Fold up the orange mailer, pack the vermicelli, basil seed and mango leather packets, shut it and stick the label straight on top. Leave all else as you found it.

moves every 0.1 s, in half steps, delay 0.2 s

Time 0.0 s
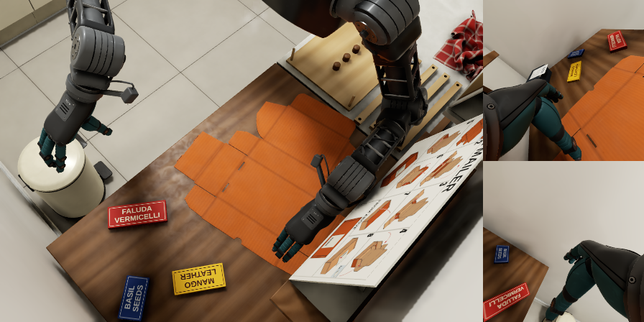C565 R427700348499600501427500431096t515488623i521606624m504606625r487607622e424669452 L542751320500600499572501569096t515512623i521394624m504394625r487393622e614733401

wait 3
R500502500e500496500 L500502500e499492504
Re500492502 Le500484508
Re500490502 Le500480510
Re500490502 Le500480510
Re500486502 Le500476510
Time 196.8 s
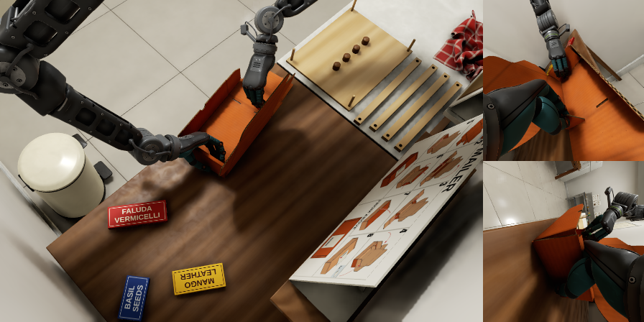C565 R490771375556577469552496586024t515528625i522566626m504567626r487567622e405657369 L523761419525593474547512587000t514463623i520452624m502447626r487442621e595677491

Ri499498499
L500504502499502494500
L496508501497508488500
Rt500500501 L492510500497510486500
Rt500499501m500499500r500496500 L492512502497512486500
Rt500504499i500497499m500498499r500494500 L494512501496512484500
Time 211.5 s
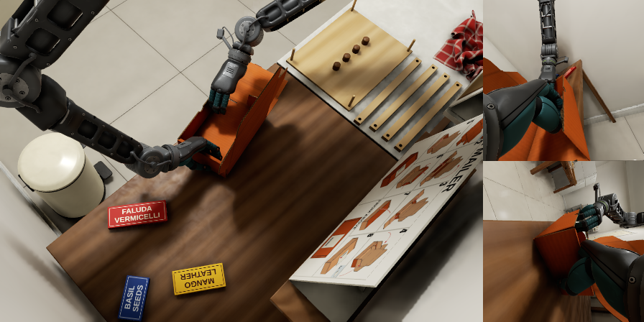C565 R489770373559578480543490590003t516539622i519557624m504557624r488558622e407657363 L494765417486594469540534585000t515454620i521442623m504440623r488441622e585684481

R499516496492502492500 Lt500508503
R501514496494500493500 L500500502500500500500m500499501
Lt500504501i500498501r500494500
Li500498500
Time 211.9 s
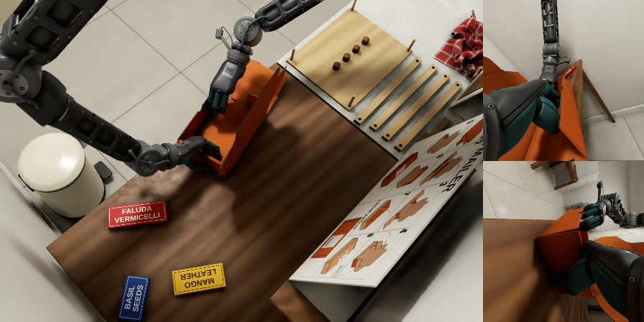C565 R489771373560576477544491589003t516539623i519557624m504557624r488557621e407657365 L493765417486594469539534585008t515463623i521441624m504438625r488443622e585684481

Lt500507501i500496500m500498500
Lt501507501i500497500
Lt501507501i500498501r500499500
hold
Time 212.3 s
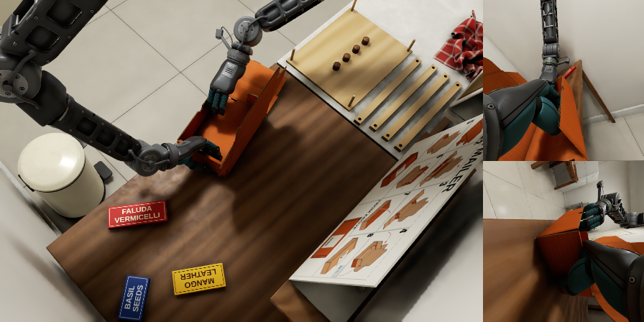C565 R489771373560576477544492589003t516539623i519557624m504557624r488557621e407657365 L493765417486594469539534585016t514468624i521437625m504437625r488437622e585684481

Lt501503501
R500500502500500500500
Lt501501501
R502502500 Lt501499500
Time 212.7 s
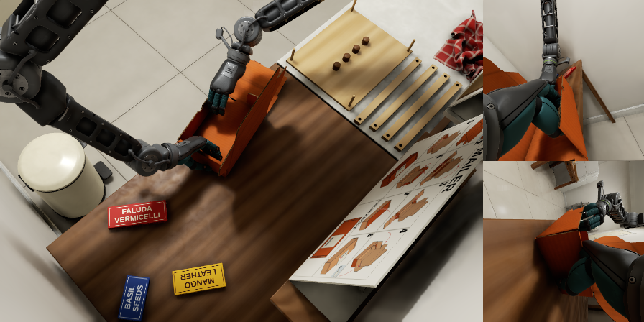C565 R489771373559578478544492589003t516539623i519557624m504557624r488557622e406657364 L493765417486594469539534585021t515472625i521437626m504436625r488436622e585684481

hold
Lt501498500
Lt501498500
R501506496497500495500 L501500498t501498500
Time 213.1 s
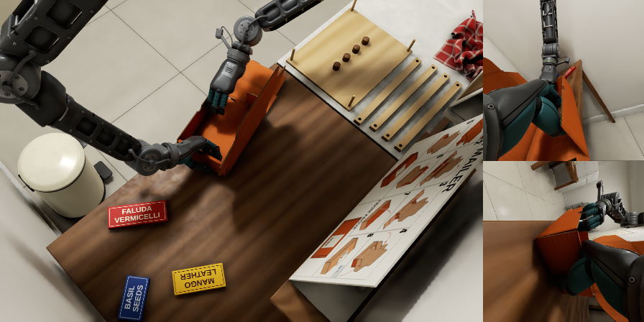C565 R489771373560577478544492589003t516539623i519557624m504557624r488557622e407657364 L493765417486594469539534585020t515472625i521437626m504436625r488436622e585684481

R502512493496498493500
R502512493496498493500 Lt501498499
Lt501498499
hold
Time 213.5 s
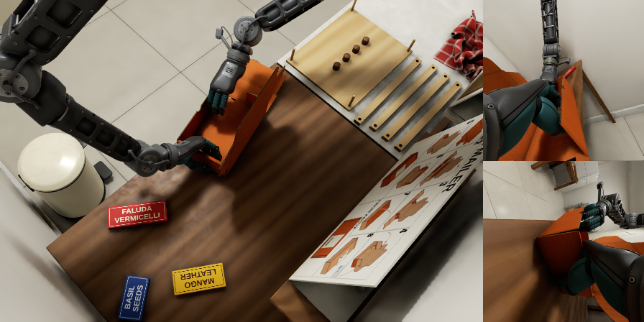C565 R489771373561576478543491590003t516539623i519557624m504557624r488557621e407658365 L493765416486594469539534585018t515470625i521437626m504436625r488436622e585684481

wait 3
L502500500
L501498498
hold
hold
Lt500500501
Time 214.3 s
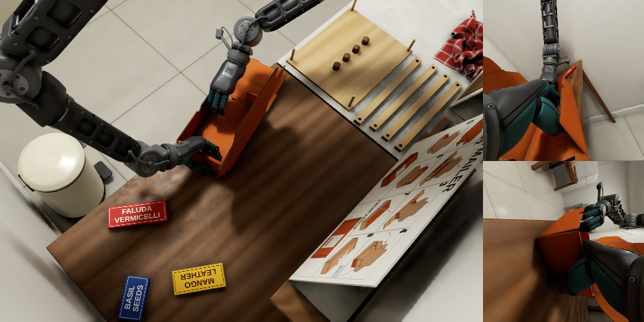C565 R489771373561576478543491590003t516539623i519557624m504557624r488557621e407658364 L493765416486594469539534585017t515469624i521437626m504436625r488436622e585684481

hold
R503512495493500496500
R503512495489500498500
R503512495485500499500
R503512495485500499500 Lt501500499
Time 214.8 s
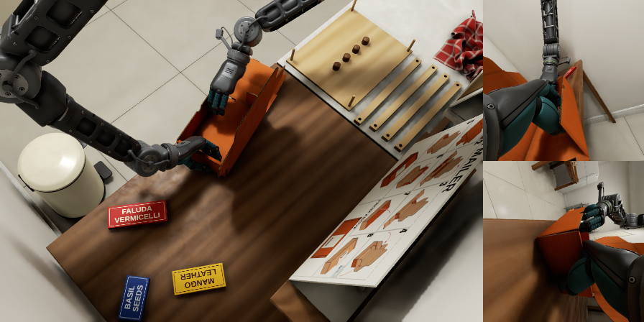C565 R489771373560577476543494590003t516539623i519557624m504557624r488557621e407657364 L493765416486594469539534585018t515470625i521437626m504436625r488436622e585684481

R502512493487500499500
hold
hold
hold
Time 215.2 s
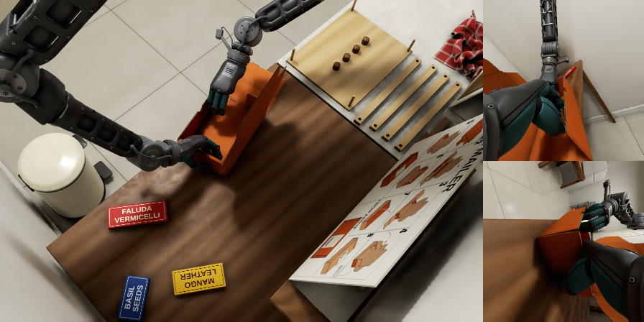C565 R489771373558577473543499590003t516539623i519557624m504557624r488557621e406656364 L493765416486594469539534585018t515470624i521437626m504436625r488436622e585684481

R497510497495506495500 L506500501500506500500
R490510500493512496500 L509500504500512500500
R487510505495516495500 L513500503500516500500
R482508509495516497500 L510500506500516500500
R478506512497516497500 L509500504500516500500
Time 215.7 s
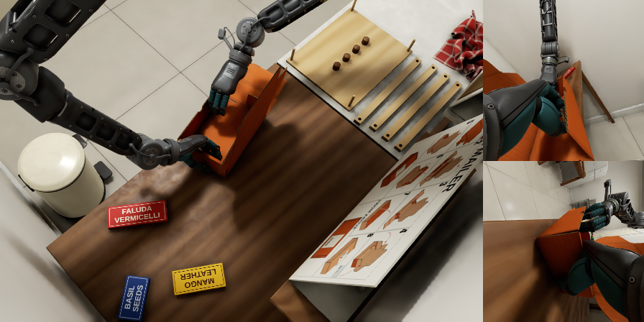C565 R488771373557576469548500588003t515539623i519557624m504557624r488557621e405656368 L495765416484594470544534583018t515470624i521437626m504436625r488436622e588684480

R479506513498516499500 L508500506500514502500t500501500
R486506510498512499500 L505502505500510502500
hold
hold
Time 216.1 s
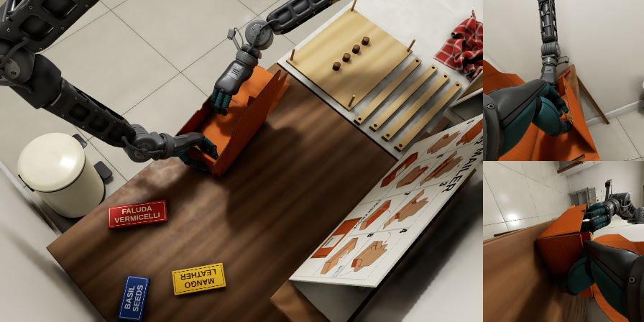C565 R485771374554576463557500582003t515538623i519556624m504557624r488557621e402656374 L497765417481594472552534578018t515470624i521437626m504436625r488436622e593683479

hold
Lt500499501
hold
Lt500499500
Rt506534481i501481491 L497502503
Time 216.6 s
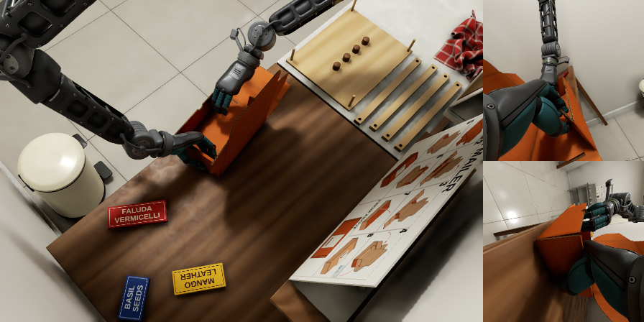C565 R485771374554575462558500582003t515538623i519556624m504557624r488557621e402656375 L497765417480594472553534577019t515470625i521437626m504436625r488436622e593683479

hold
hold
Lt501499500
hold
R500500502500500500500
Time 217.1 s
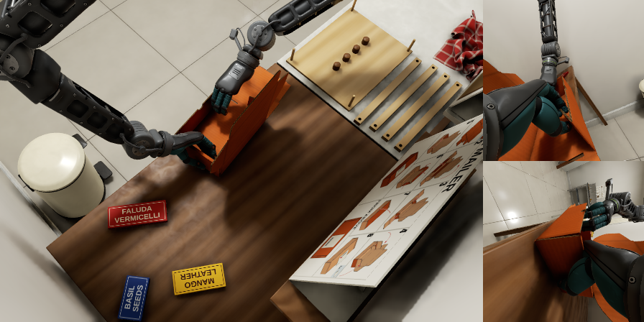C565 R485771374553576462558500582003t514538623i517556624m504557624r488557621e402656375 L496765417480594472553535577018t515470624i521437626m504436625r488436622e592683479

hold
hold
L500500500t501500500
R500500500500500500500
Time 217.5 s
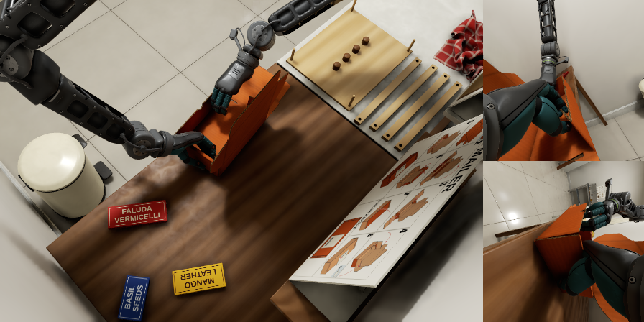C565 R485771374553576462557500582003t514538623i517556624m504557624r488557621e402656374 L496765417480594472553535577018t515469624i521437626m504436625r488436622e592683479

hold
hold
hold
Rt505525488i503485494m500493497r500496499 L521464503493494504500t500508500i500493500m500493501r500493500
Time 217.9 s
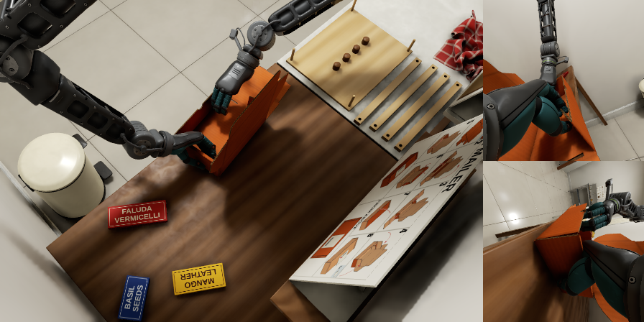C565 R485771374553576463557501582003t515538623i517556624m504557624r488557621e402655374 L496765417480594472553534577018t515469624i521437626m504436625r488436622e592683479

Rt501508498i501496499m500498500r500499500 L543430508486490510500t500517500i500486500m500487501r500488500
Rt500499500i499501500m500501500r500502500 L554422528479494513500t500517499m500488500r500488500
R500494502500500498500i499501500r500501500 L547434542477498514500t500508500i500493500
R491460506499500496500t500499499i499503500m500503500r500503500 L533460550480490511500t500501500
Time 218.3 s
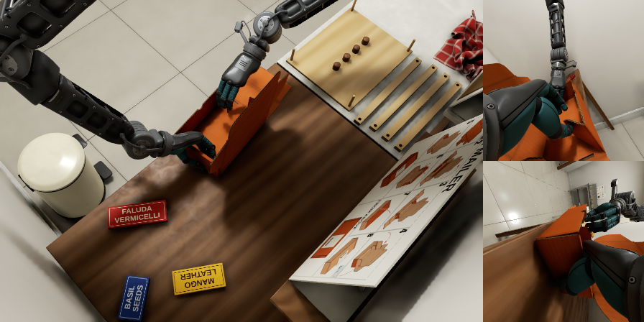C565 R485771374553576462557501582007t515536623i517557624m504558625r488558622e402655374 L504753420475589461547546575046t515485624i521424626m504424625r488424622e601678484

R482424513499502496500t500497500i499504500m500505500r500505500 L523486552485478506500t500498500
R470408522t500483500i500517500m500511500r500516500 L511504555490470502500t500498500
R474414527504502501500t500484501i500514501m500512500 L511510553494466501500
R497436530515506503500i503510501m500511501 L513514552496462501500
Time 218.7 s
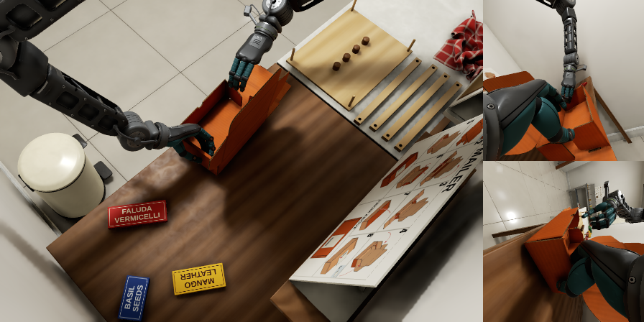C565 R482758377554575462558500581018t515531623i516563624m504564625r488564622e395645374 L508749429478584450536554576045t515484624i521423626m504423625r488423622e604675489

R519456526526512506500i502503501 L512514551496462499500
R531470527532516506500i503501500 L512514551496462499500
R533474527533516508500i502501500 L515514552496464499500
R531474527533516508500 L512514551496464499500
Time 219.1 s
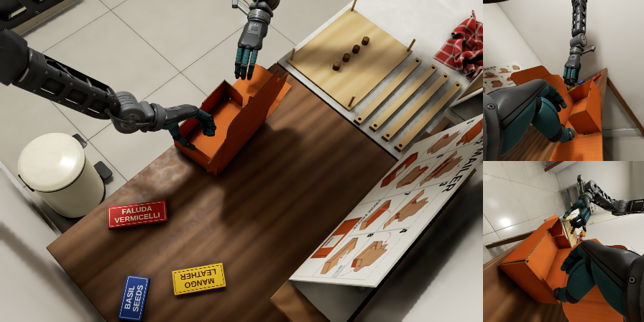C565 R484748383548583471564490576040t515519624i519573625m504574626r487575622e394638368 L512752440491582444514557581045t515483624i521423626m504423625r488423622e594675496

R531474525533514508500 L512514551496462499500
R531474525535514508500 L510514549496462501500
R533474525535516508500 L510514549496464501500
R531476527533516508500 L514528542496468499500
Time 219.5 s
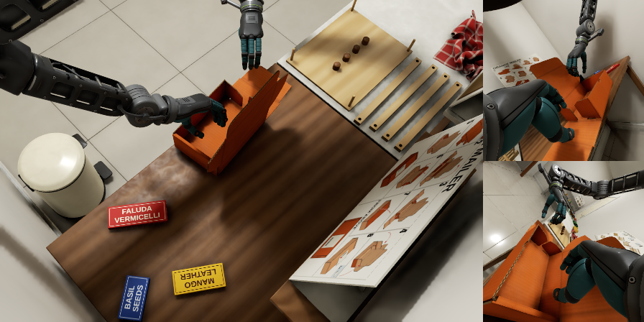C565 R490743389540591486573477565041t515519624i521574625m504574626r487575622e397638360 L515755450506580441492560580045t515483624i521423626m504423625r488423622e582676500

R531478527533514508500 L515544535498476499500
R528488522531512507500 L516568523500486498500
R525504517526512506500 L517584512500494500500
R514542513517508504500 L512562505
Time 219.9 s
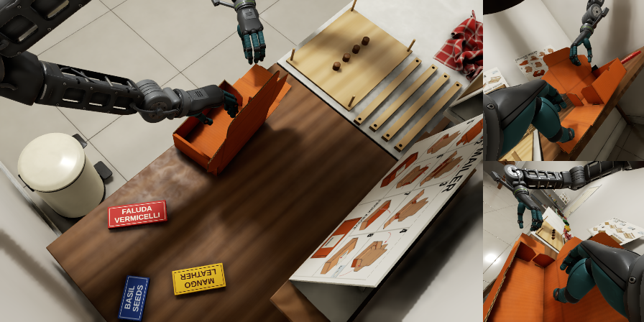C565 R496739395534594504581469550041t515519624i521574625m504574626r487575622e400640354 L518763458517579441479562576045t515483624i521423626m504423625r488423622e568677498

R506576509 L505526503
R505600505
R502604501500500500500
R500594498
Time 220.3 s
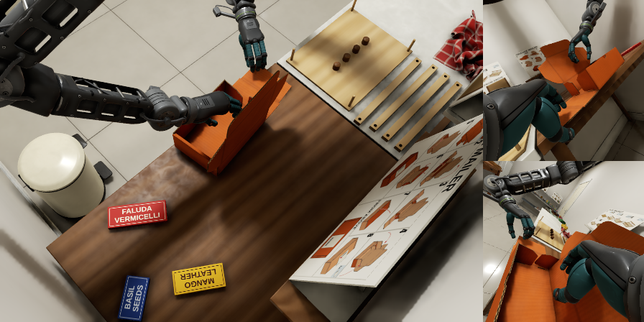C565 R498755397533594510583467545041t515519624i521574625m504574626r487575622e405651357 L520771458517579441478562576045t515483624i521423626m504423625r488423622e561679494

R500576500
R500554500
R500534500
R498518499
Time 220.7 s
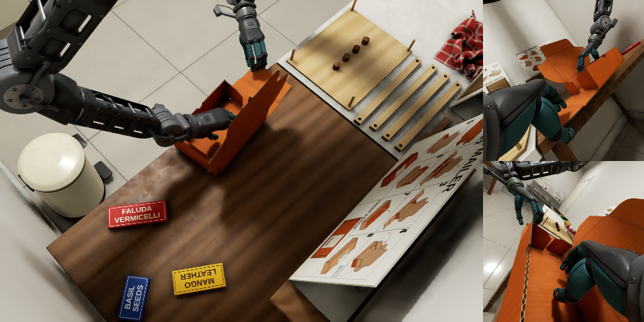C565 R498769397533594510583466544040t515519624i521574625m504574626r487575622e411661361 L520771459517579441478562576045t515483624i521423626m504423625r488423622e561679494

hold
Rt501497502
Rt501496502
Rt501495502
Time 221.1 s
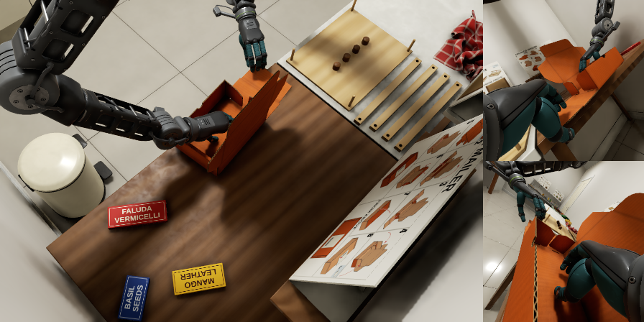C565 R497770397532594510583467545037t514523623i521574625m504574626r487575622e412662361 L519771458517579441478562576045t515483624i521423626m504423625r488423622e561679494

Rt501494502 L502500501
Rt501493502 L504500501
Rt502493501
Rt502492501 L505498503
Rt502491501
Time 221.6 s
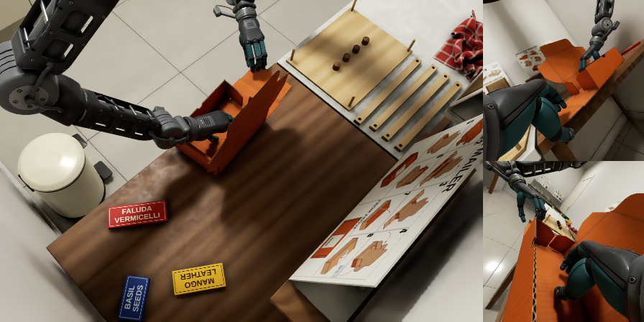C565 R497769397532594510583468545037t514522625i521574625m504574626r487575622e412661361 L520772458517579441478562576045t515483624i521423626m504423625r488423622e562679494

hold
Rt502491501 L500500500
Rt502491501 L500500492500498500500
Rt502490501 L502500475500494500500
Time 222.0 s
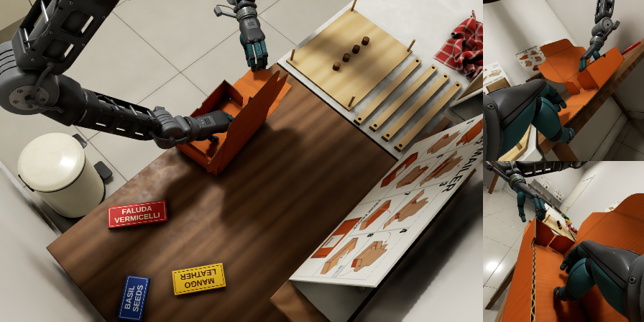C565 R497769397532594510583468545038t515521624i521574625m504574626r487575622e412662361 L520771458517579441478562576045t515483624i521423626m504423625r488423622e562679494

L502486465500492500500
Rt502490501 L501456471
L498434484502506500500
Rt502489501 L494426485500520500500
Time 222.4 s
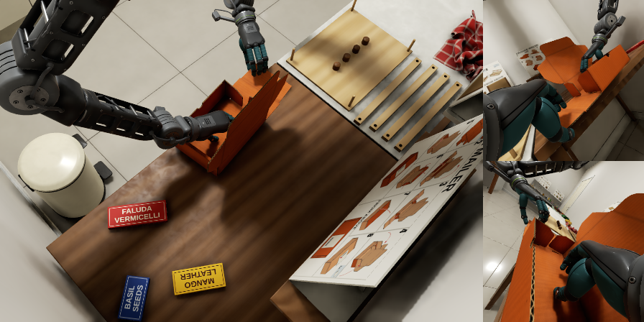C565 R497769397532594510583467545038t515521624i521574625m504574626r487575622e412662361 L520768452519579442475561575045t515484624i521423626m504423625r488423622e566679495

L490430478500532500500
R500512500 L487436472500538500500
Rt502489501 L484442467502540501500t499497500
L478448460506540501500
